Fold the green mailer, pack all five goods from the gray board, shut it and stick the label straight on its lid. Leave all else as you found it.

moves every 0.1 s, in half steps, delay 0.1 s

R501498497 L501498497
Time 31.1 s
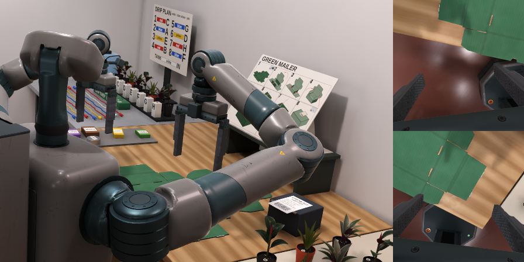C517 R519627595500600500578500437128e573597540 L437633666500600500578500437128e363602646

R501494496 L499494498
R501486496e499490503 L499484496e504488501
R499472496e499476503 L499470496e503474501
R499456498e499458503 L501454496e503456501
R499440496e499446503 L501440496e504446501
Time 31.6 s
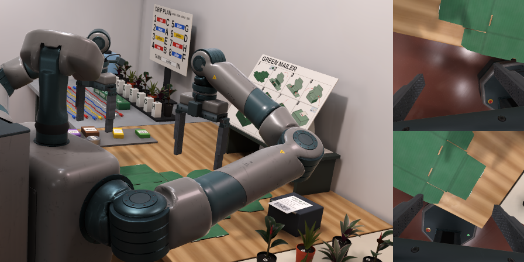C517 R519626595500600500578500437128e573595540 L437631666500600500578500437128e364601646

R501432497e498438501 L501432497e507440502
R501430496e496438501 L501430497e507440502
R501440497e499446503 L501438497e507446502
R499440498e499446503 L499440498e505446503
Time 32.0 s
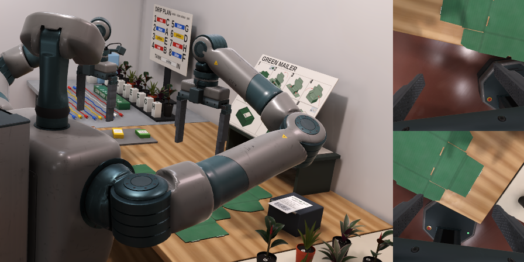C517 R519616595500600500578500437128e572586540 L437621666500600500578500437128e364592646

R499442498e499446503 L499440496e503444501
R499438498e499444503 L499438496e503442501
R501440496e500444500 L501438496e503442501
R501440496e500444500 L501440496e505444503
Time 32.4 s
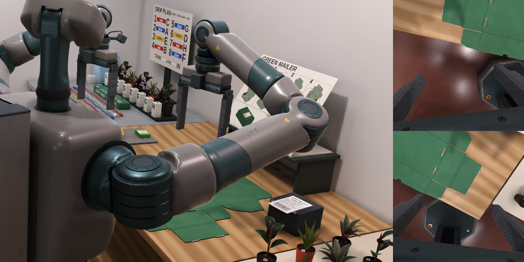C517 R519607595500600500578500437128e572577540 L437612666500600500578500437128e364583646

R501442496e500444500 L501442497e504444501
R501446496e501450502 L501446497e504448501
R499444498e499448503 L501442497e504446501
R499444498e499450503 L501444496e504448501
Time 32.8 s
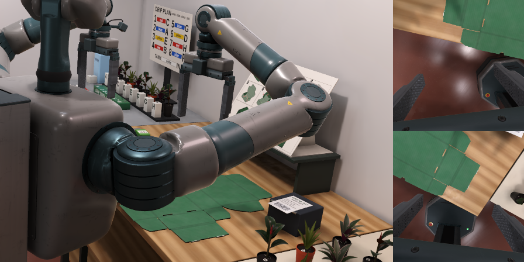C517 R519598595500600500578500437128e572568540 L437603666500600500578500437128e364574646

R499446498e499452503 L499446496e504450501
R501450496e501454502 L499450496e503454501
R501456496e503456501 L499454498e501452502
R501466496e503464501 L501464497e501460502
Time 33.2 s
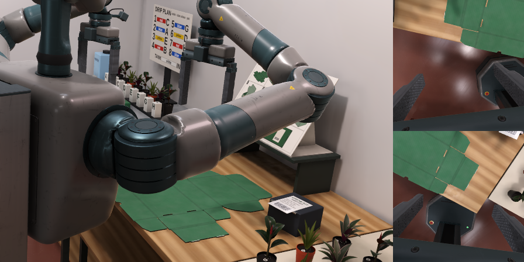C517 R519590595500600500578500437128e572560540 L437595666500600500578500437128e364566646

hold
L501490496
hold
hold
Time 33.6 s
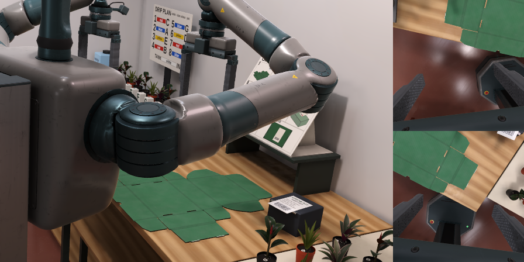C517 R519586595500600500578500437128e573555540 L437591666500600500578500437128e363561646

hold
B500505497
B500514492
B499525486
B499534481
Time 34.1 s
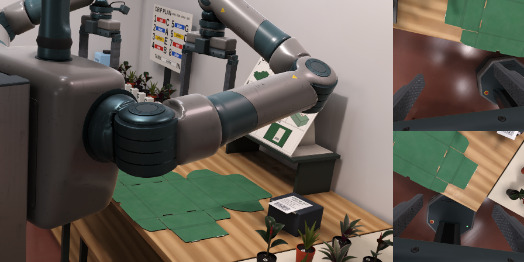C517 R519586595500600500577500436128e571555540 L438591666500600500577500436128e363561648

B499543476
B500550471
B500557467
B500561465
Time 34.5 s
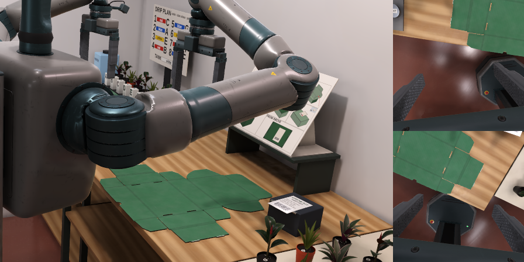C517 R512586600500600500573500431128e561555542 L436591677500600500573500431128e360561663

B500565463
B501567461
B501568461
B500567462
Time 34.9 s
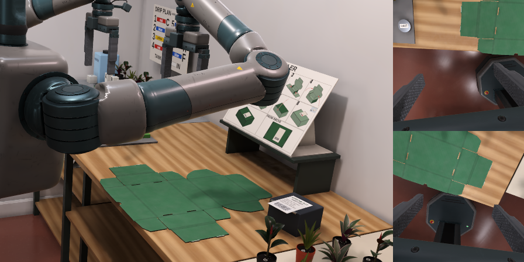C517 R503586608500600500565500424128e545555545 L435591693500600500565500424128e359561687

B500565463
B500561465
B500555468
B499549472
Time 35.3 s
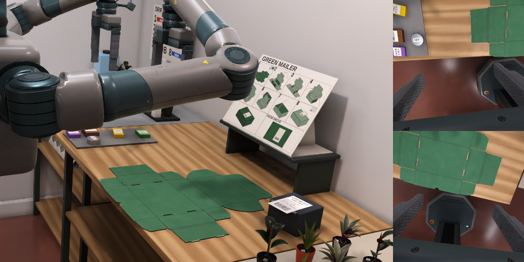C517 R494586618500600500556500417128e530555550 L436591709500600500556500417128e359561712

B499541476
B500532481
B500523487
B500513493
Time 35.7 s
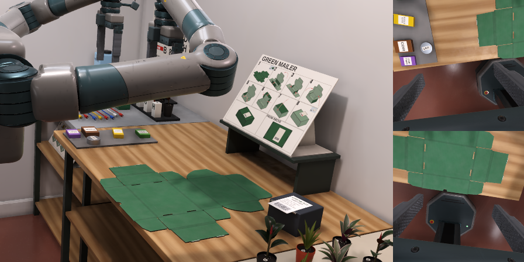C517 R489586625500600500550500414128e520555554 L437591720500600500550500414128e362560727

hold
hold
hold
hold
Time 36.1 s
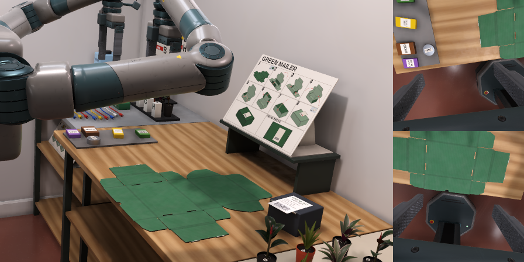C517 R488586626500600500549500413128e518555555 L438591722500600500549500413128e362560730

hold
hold
L500498494
R500498494 L504500486498500501500
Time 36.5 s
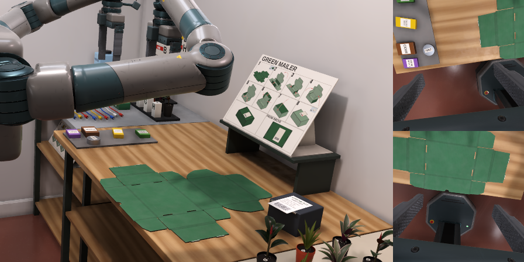C517 R488586626500600500549500413128e518555556 L438591722500600500549500413128e362561730

L509506476494498500500
L513514469489496499500
L518522457485494499500
L522528445481490500500e517512501
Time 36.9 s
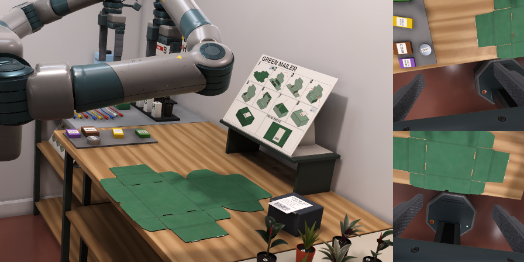C517 R488586625500600500549500413128e518555555 L439592719500600497550498413128e362561730

L528532428475488502500e519510500
L532536414471484503500e521510500
L533540399466482505500e527518500
L533540387460478506500e527522500
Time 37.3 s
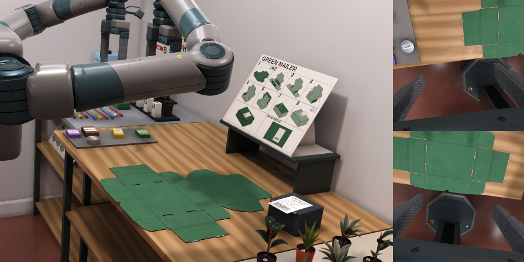C517 R488586626500600500549500413128e518555555 L443597710500599486555488417128e365563731

L533540372453474511500e527524500
L532536362448470514500e527528500
L530532350443464520500e531532499
L530524342440460528500e535536497
